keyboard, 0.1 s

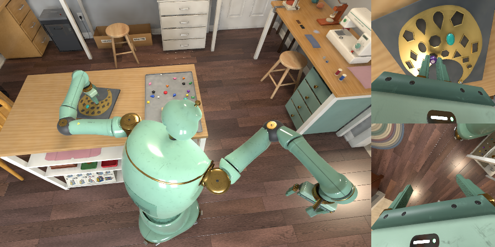R 475 816 156, 0 100 0, -83 0 56, 110. L -575 961 794, 1 100 2, -80 -1 60, 17. Base. Camera 1009, 0 84 54, 100 0 0

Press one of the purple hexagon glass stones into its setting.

L> f2 x8
